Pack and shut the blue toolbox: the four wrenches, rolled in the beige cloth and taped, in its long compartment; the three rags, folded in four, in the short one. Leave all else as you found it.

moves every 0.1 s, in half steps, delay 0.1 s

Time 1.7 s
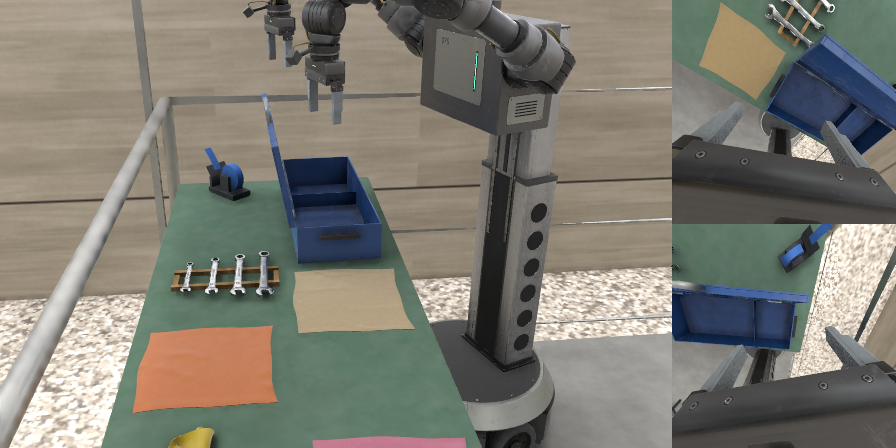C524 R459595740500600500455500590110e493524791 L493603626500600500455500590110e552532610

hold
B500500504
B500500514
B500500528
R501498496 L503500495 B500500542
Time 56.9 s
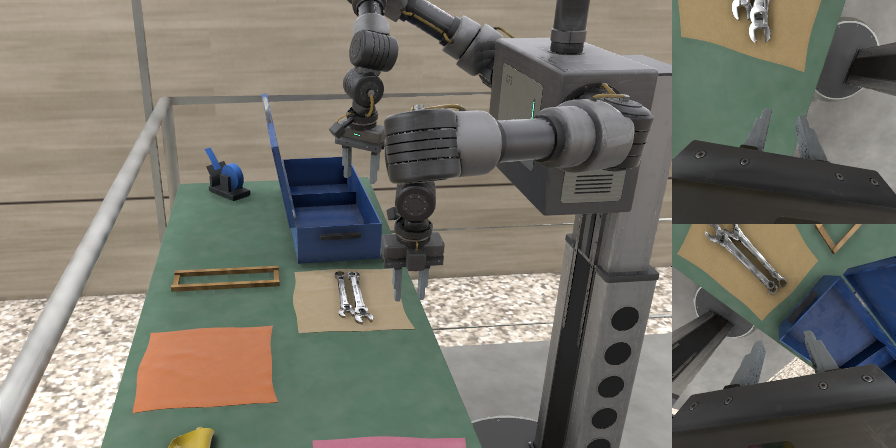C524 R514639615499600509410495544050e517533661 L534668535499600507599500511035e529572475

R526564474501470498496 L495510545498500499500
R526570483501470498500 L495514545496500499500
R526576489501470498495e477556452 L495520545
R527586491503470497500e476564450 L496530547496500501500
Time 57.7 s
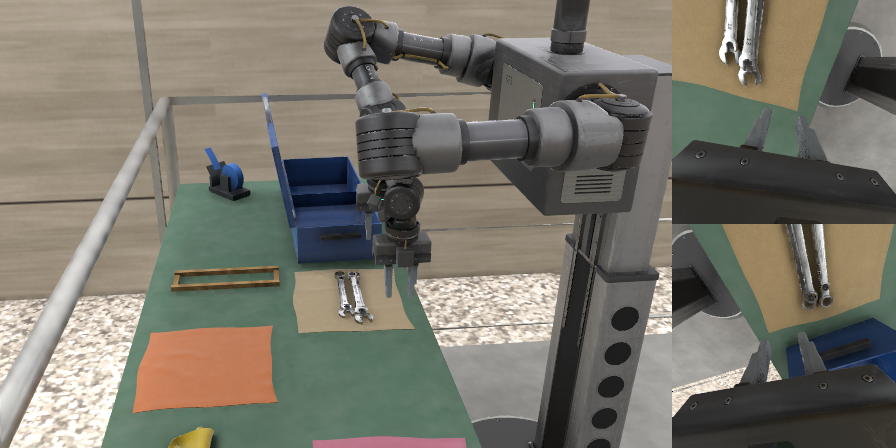C524 R525673608499599513400499499038e506560640 L532678555500600501599500511035e520580501

R514552498501484498500e494560491 L498524523498500501500
R508526498e498536494 L499512513
R503508497500498500503e499516502 L501504504
Re500500500
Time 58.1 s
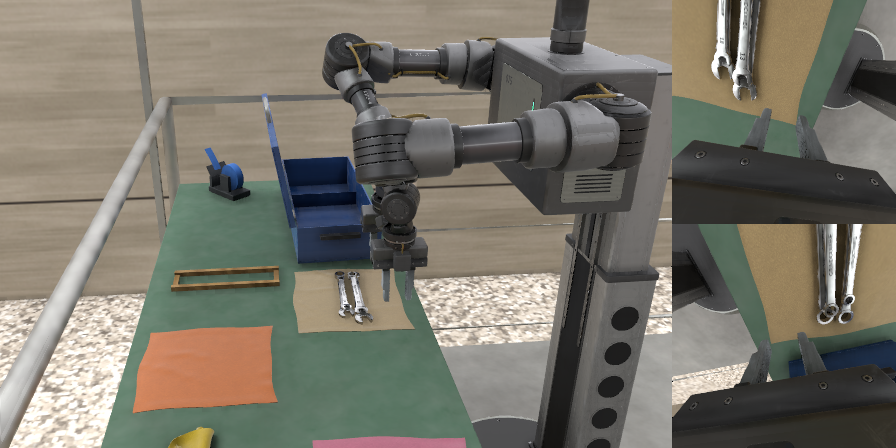C524 R527683607499599514401500489038e504574638 L531683559500600500599500511035e519585507

hold
R501500502501500502496
hold
R500500500500500500500
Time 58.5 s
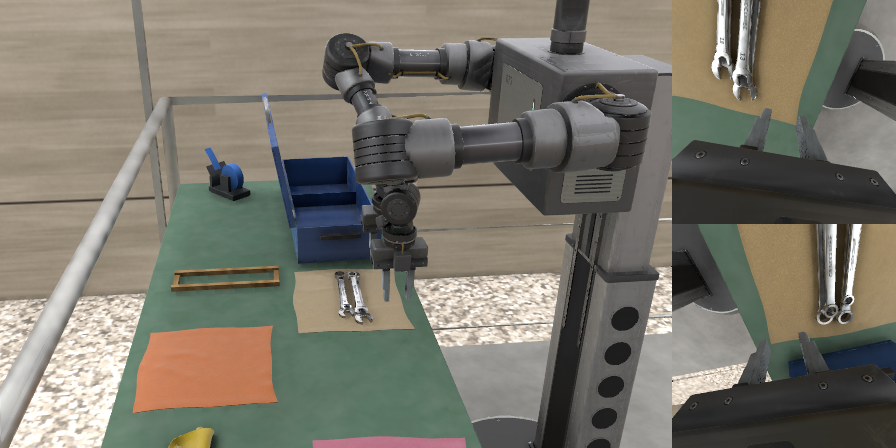C524 R527683607498599514401500489041e504575637 L531683559500600500599500511035e519585507

hold
hold
hold
R502514499 L500516500
R502530501 L502532499
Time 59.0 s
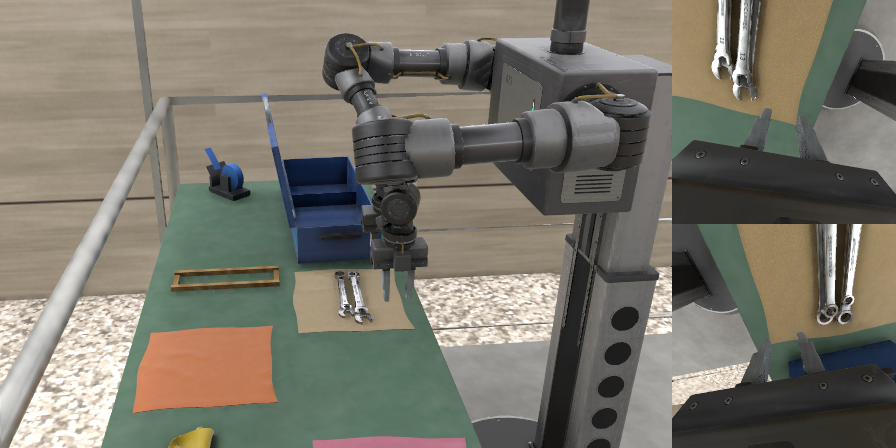C524 R527683607498599514401500489036e504575637 L531683559500600500599500511035e519585507

R502540501e498550509 L502542501e499520502
R502544501e498560515 L502544501e502530508
R502536501e501548510 L502534501e503532503
R502524499 L502524499
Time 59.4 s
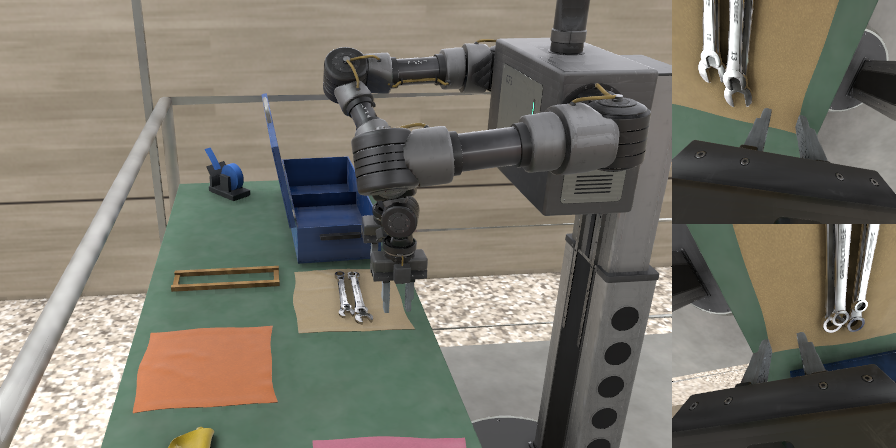C524 R528691607499599514401500489036e504584639 L531691559500600500599500511035e519591508

R502514499 L501514498
R502508499 L502510499
R500506500 L500506500
R500506500 L498506501
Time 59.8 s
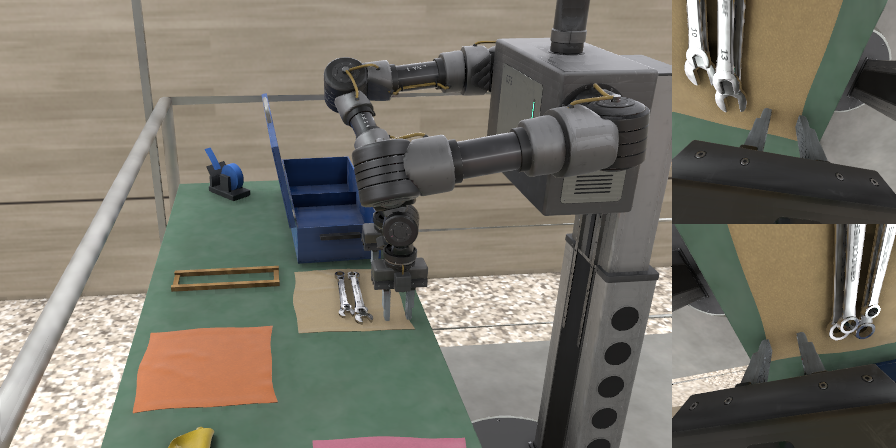C524 R528694607498599514401500489036e504588639 L532695559500600500599500511035e519594508

R500506500
L500502500
hold
hold
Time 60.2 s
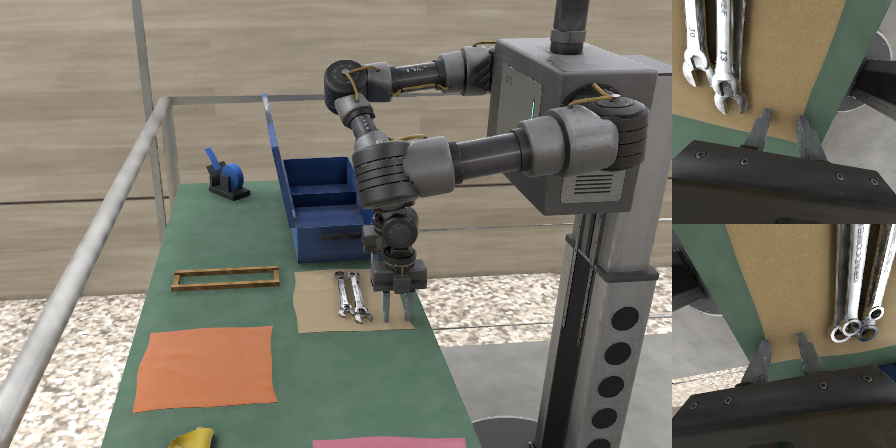C524 R528696607498599514401500489036e505589639 L531696559500600500599500511035e519595508

L502500501
hold
hold
R500502500 L500502500
L500504500
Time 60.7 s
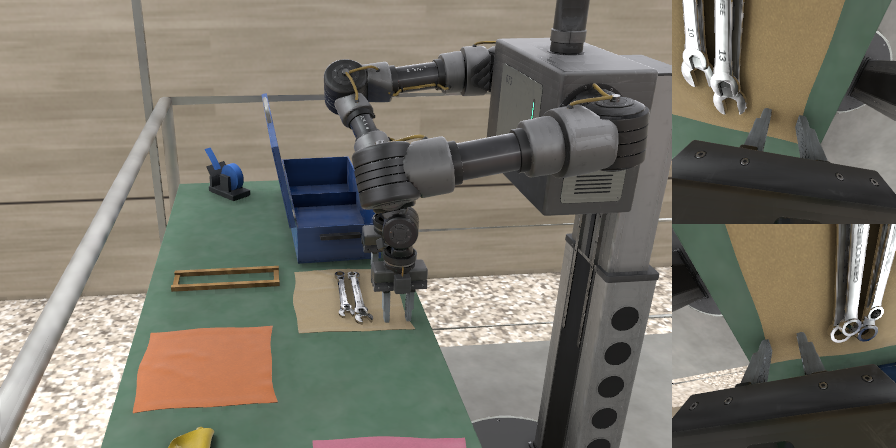C524 R528696607498599514401500489036e505589639 L532696559500600500599500511035e519595509

R500504500 L500504500
L500506500
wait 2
R498504501500500500497 L500506500500500500497
R498504501500500500495 L498506501
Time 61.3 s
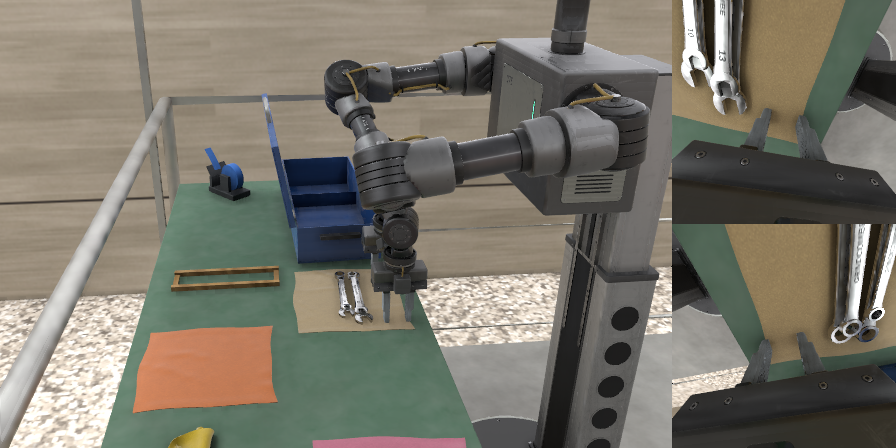C524 R528696607498599514401500489036e505590639 L532696559500600500599500511035e520595509

R498502501500502500494 L496506499500500500496
R496502501500502500494 L496506499500500500494
R494504500500500500500 L494504500
R494502500500500500495 L494504500501500502495
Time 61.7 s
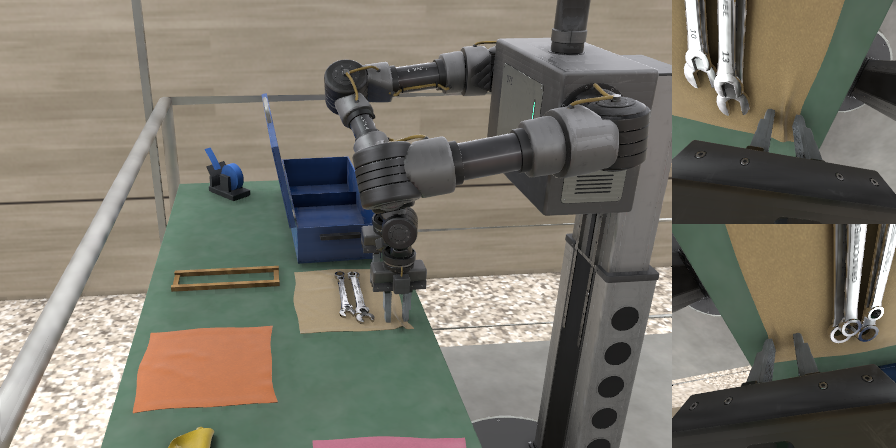C524 R528696607499599514401500490027e505590639 L531696559500600500599500511027e520595508

R494502500 L493504498
R492502500500500500495 L493504498500500500495
R492502500 L491504498
R494502500500500500495 L491504498500500500494
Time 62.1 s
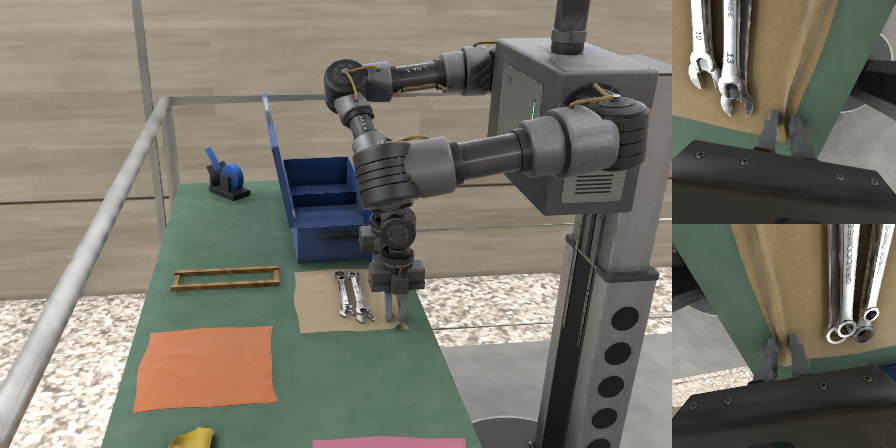C524 R526696607499599514401501490017e504590640 L530696559500600500599500511017e520595508

R494502500 L493504498
R493502498501500502497 L493504498500500500497
R493502498 L493504498
R494502500500500500497 L493504498500500500497
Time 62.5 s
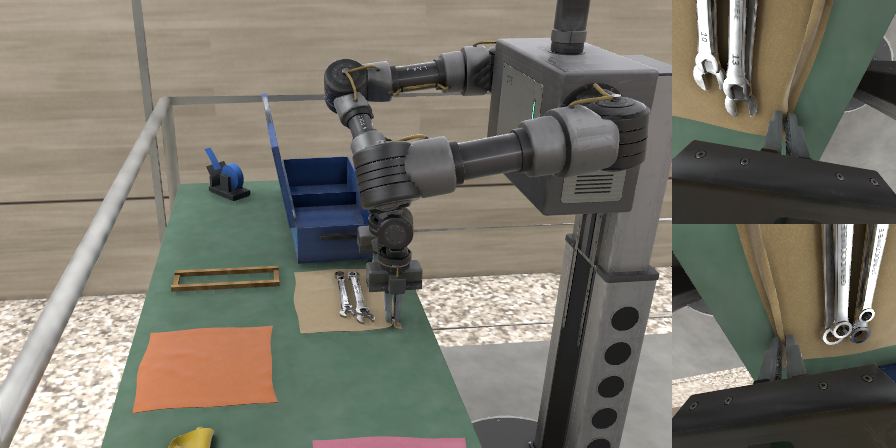C524 R525696607499599514401500490008e504589640 L529696559500600500599500510007e520595508

R494502500 L493504498
R494502502 L494504500
R496502501
R496502499 L495504497
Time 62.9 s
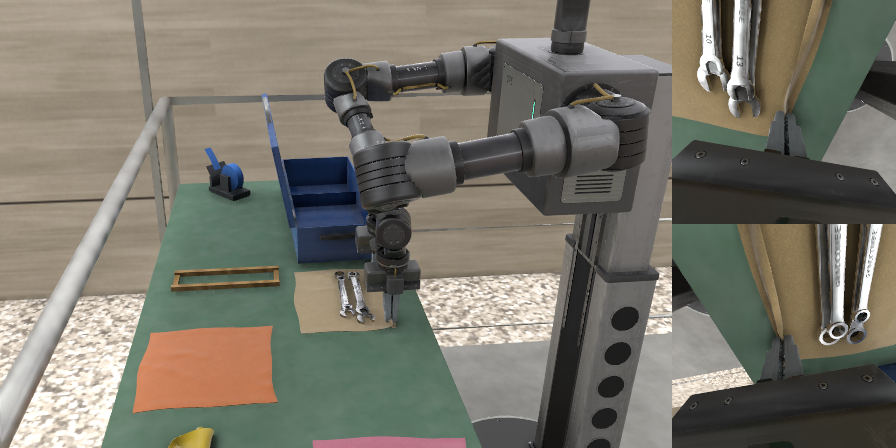C524 R524696607499599514401500490004e504589640 L528696559500600500599499510002e520595508

hold
R498502501
L498504499
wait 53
Le498490507
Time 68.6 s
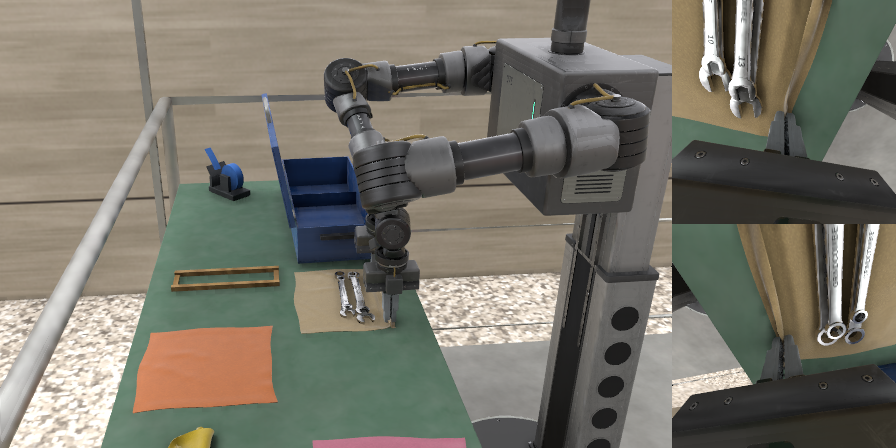C524 R524696607499599514401500490004e504589640 L528696559500600500599500510002e520595507

Le496480516
Le495472520
R498500501 L498500499
R496492499499500498500 L493494498499500498500
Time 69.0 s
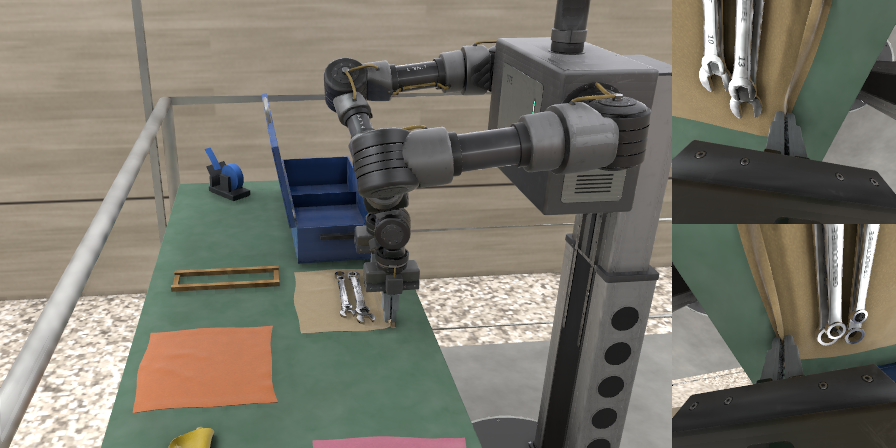C524 R524696607499599514401500490004e504589640 L528696559500600500599500510002e519591510

R491484498501500496500 L491486498501500496500
R489476499502500493500 L489476499500500494500
R487474499502500491500 L489474499500500492500
R485476500501500489500 L489476499502500491500
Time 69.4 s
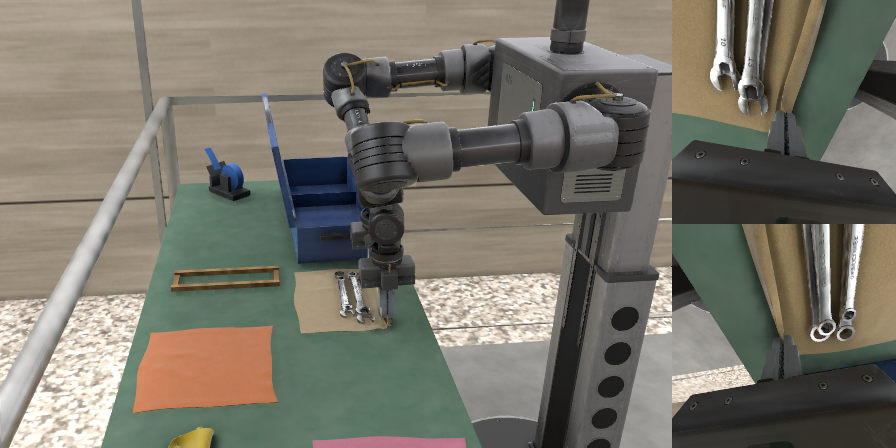C524 R522692607503599514401504490003e504586641 L526692559504600500599496510002e519588509

R483480498501502489500 L487482497501500489500
R481482497501502487500 L481484497500500485500
R477484498502502483500 L479486497502500483500
R473488499503502481500 L477488498503500481500
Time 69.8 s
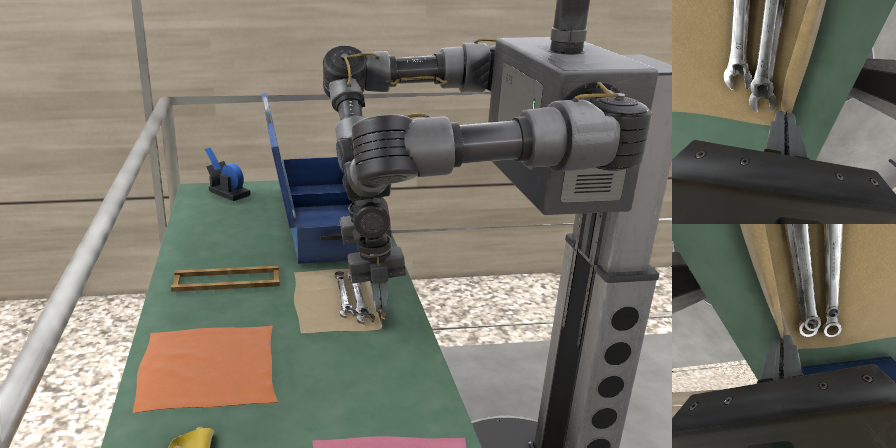C524 R518687606512598515401513491002e504582643 L522688558513599501599487510002e519584508

R470490498503500479500 L474490497503500479500
R470490496503500479500 L474492497503500479500
R472494497503502479500 L474496497501500479500
R472500497503502479500e501504467 L474500497501500479500
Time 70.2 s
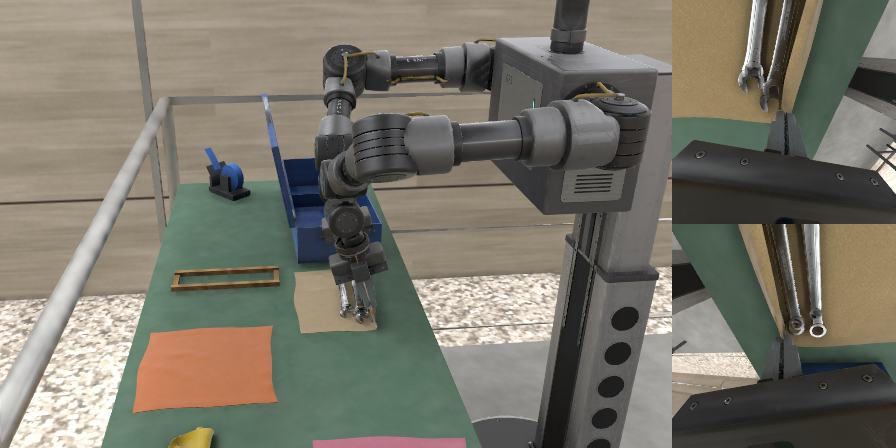C524 R512685606527595517405529492002e504582642 L517686558529596503595471510002e518584509

R471506499503502481500 L474504497503500479500
R470508498503502481500 L474506497503500479500
R472510497503502481500 L474508497501500479500
R472512497501500481500 L476510496501500481500
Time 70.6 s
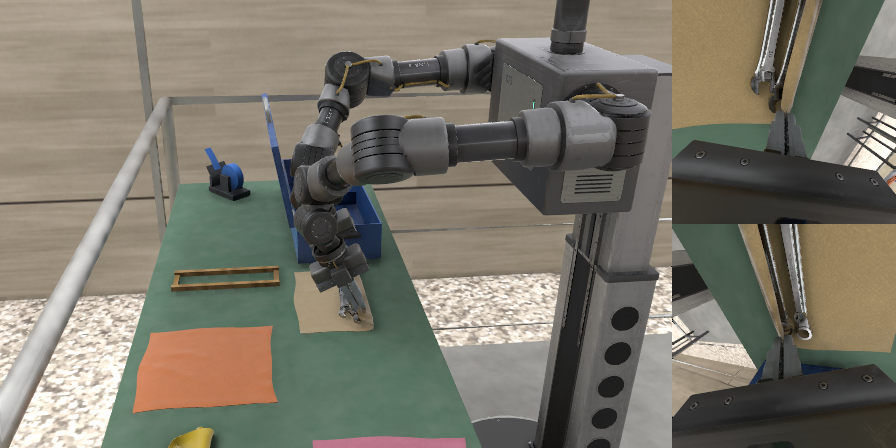C524 R506686605542589518410544494002e505584634 L511687557544590505589456509002e518587516

R479512499502500483500 L481508497502500485500
R483508498503500489500 L485506498501500487500
R489504497502500493500 L489504499500500492500
R494502500
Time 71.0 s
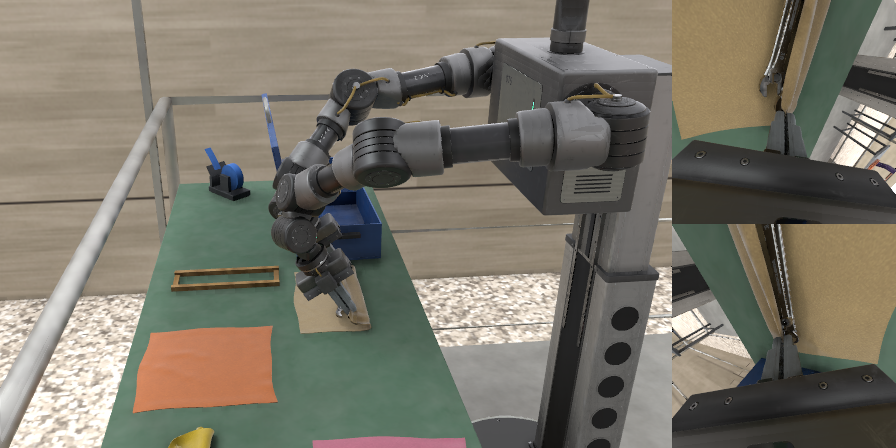C524 R501688604552583519416554495002e508591621 L507689557554584506584446509002e519592528

hold
hold
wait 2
R496500501 L496498499
R492498500499500502500 L493498498499500502500
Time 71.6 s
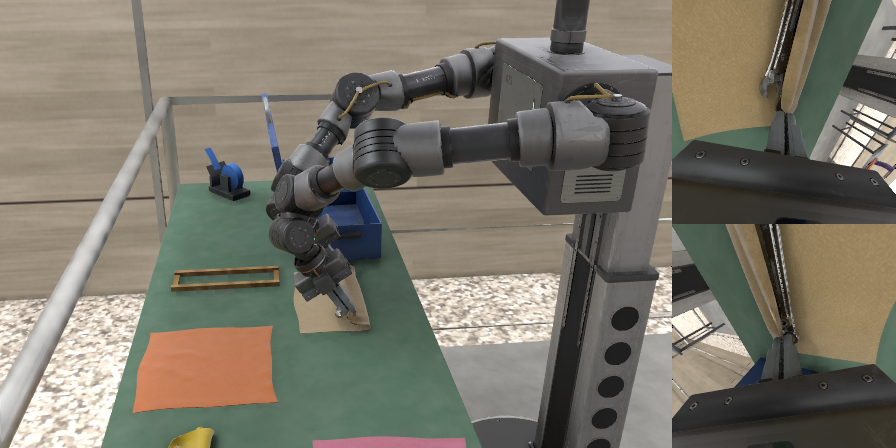C524 R501689604553583519416554495002e509592619 L507689557554584506583446509002e519593530

R489498499499500504500 L489498499499500504500
R487498499500500506500 L487496499500500506500
R487498499500500506500 L487496497500500506500
R487498497499500504500 L489498497499500504500
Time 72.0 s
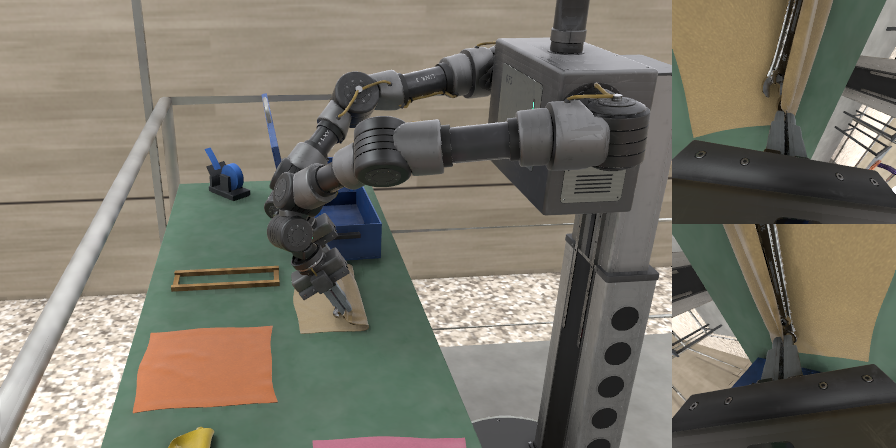C524 R498688604550585518415552495002e509592619 L504688557552585506585448509002e519592530

R487500499499500504500 L489500499499500504500
R489502499499498504500 L489502499499500504500
R487504499499498504500 L489504499499500504500
R489506499501500504500 L489506499499500504500
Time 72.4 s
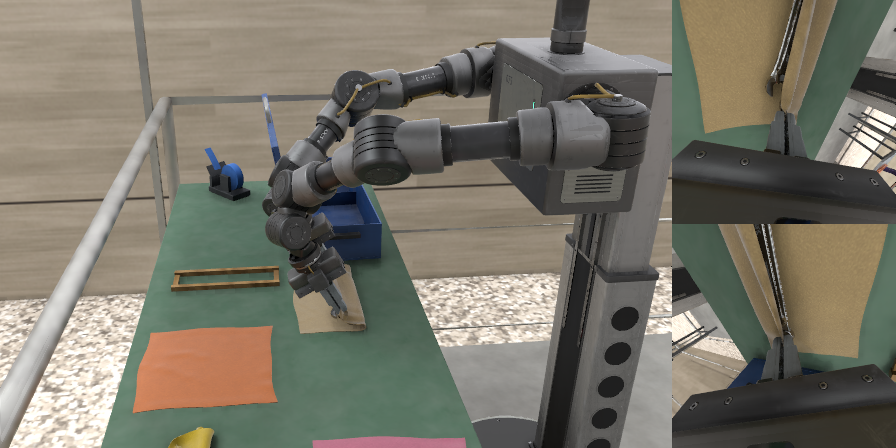C524 R496688604547586518413549494002e509591619 L502688556549587505587451510002e519592530

R491508498501500504500 L491506498499500504500
R492508500499500504500 L491506498
R494506500499500504500 L494506500501500502500
R496504501 L496504501
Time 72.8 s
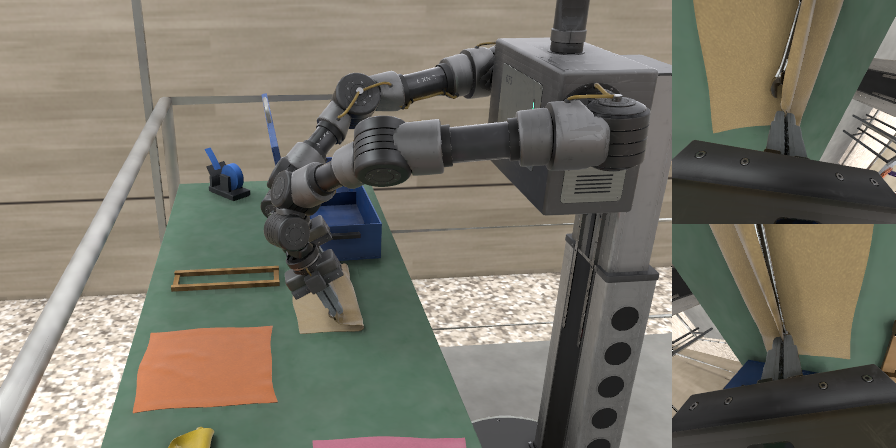C524 R494690604545588518412546494002e509592619 L500689556546588505588453510002e519593531

R498502501 L498502499499502502500
hold
hold
hold
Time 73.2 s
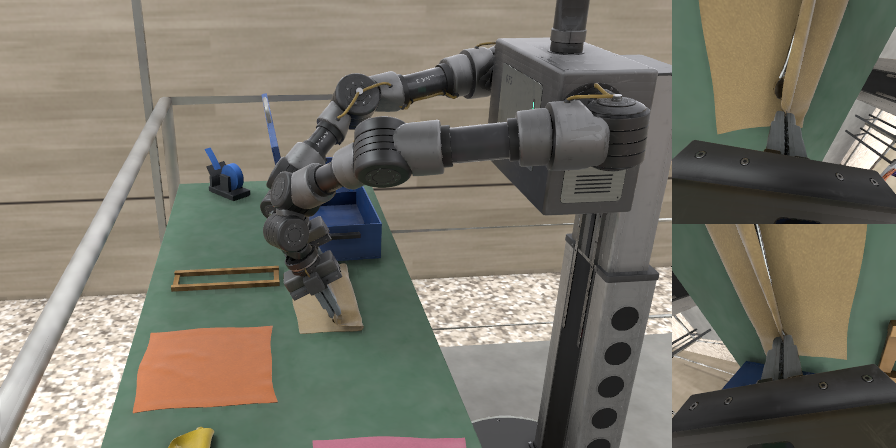C524 R493690604544588518411545494002e509593619 L499690556545589504589455509002e519593531

hold
hold
hold
R501498502
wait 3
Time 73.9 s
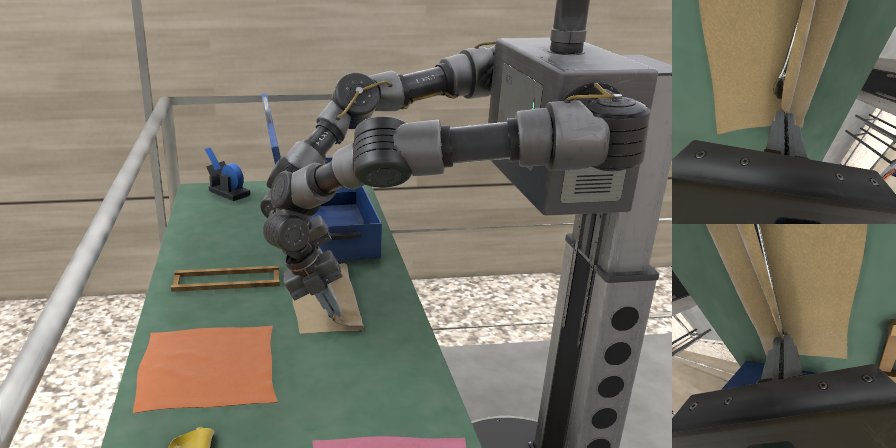C524 R493690604544588518411545494002e509592619 L499690556545589504589455509002e519593531

hold
R498502501500500500504 L500500500500500500504
R498502501500500500506 L498500501500500500506
R498502501
R498500499500500500506 L498502501500500500506
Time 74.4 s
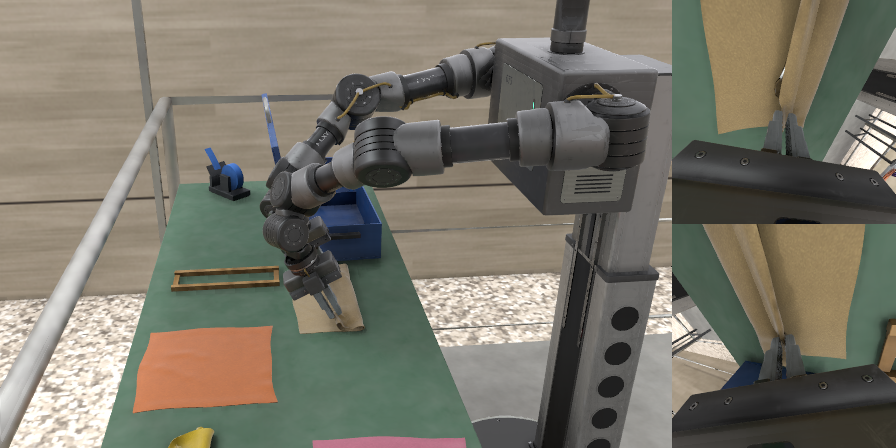C524 R493691604544588518411545494007e509593619 L499690556545589504589455509007e520593532

R498502499 L498502499
R498502499500500500504 L496502499500500500505e501496504
R496502499 L496502499e501494502
R494500500501500502503 L494500500500500500503
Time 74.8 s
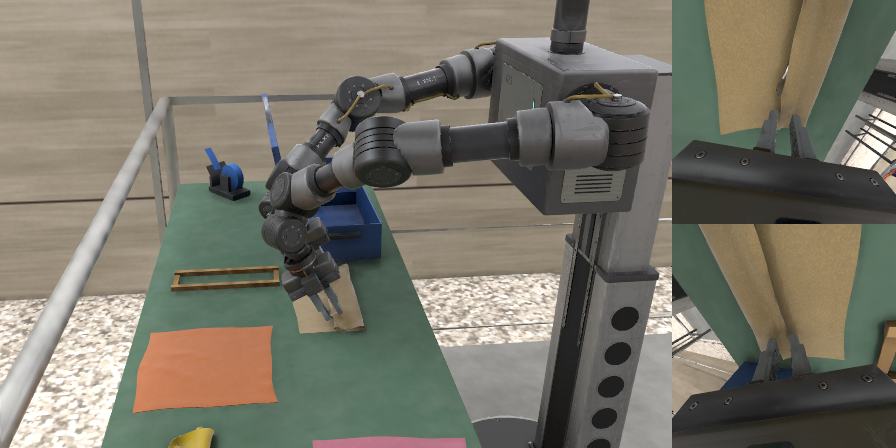C524 R492691604544588518411546494017e510594618 L498691556545589504589455509018e520593532

R494500500 L492500500501500502500
R489498499499500504503 L491498498499500504500
R487496497500498508500 L487496499500500508500
R483492498499498513500 L483494498499498513504e497492480
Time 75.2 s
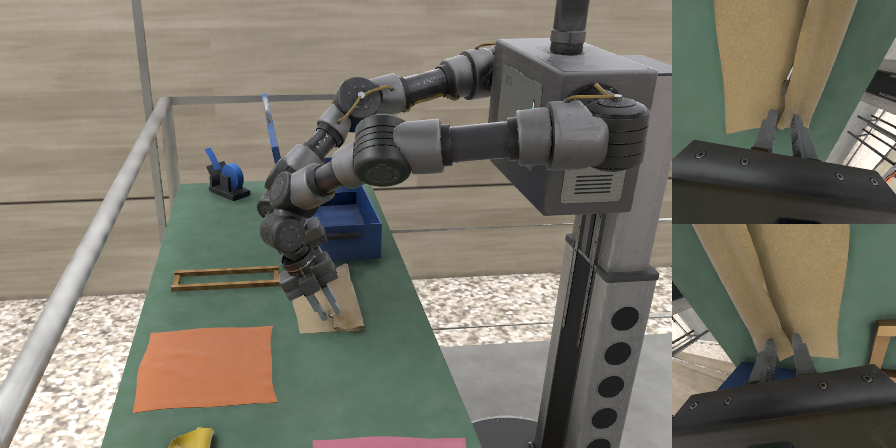C524 R490691604542589518410543494023e510594617 L496690556543590504590457509021e520593533

R481492499500498516500 L481494497498498517500e495494472
R479490499499498519503 L479492499497500519500e496492470
R481488497499500521500 L479490499497502519500
R483488498499500521500 L479488499499500519500
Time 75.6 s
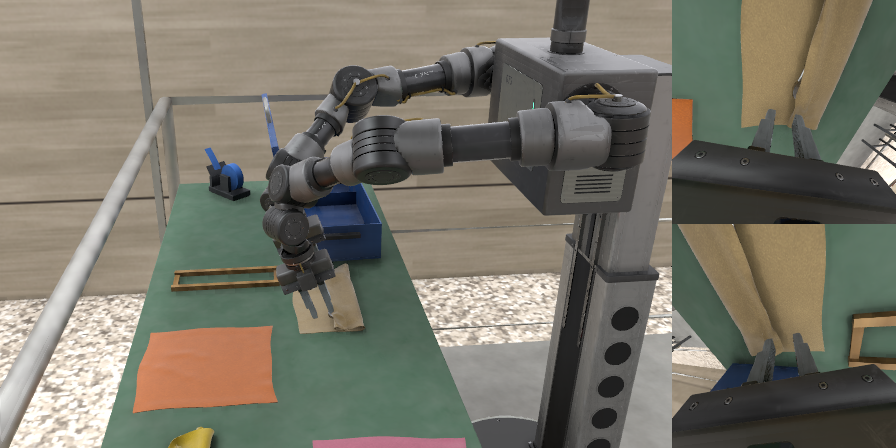C524 R486689603530594518405532492026e508589622 L492689555531595503594469510025e519591528

R483486498499498521500 L479486499497500521500
R483482498498498523500 L477484498498500525504
R482480496498498525500 L480482501498500525500
R483480498498498525500 L480480501497500526500
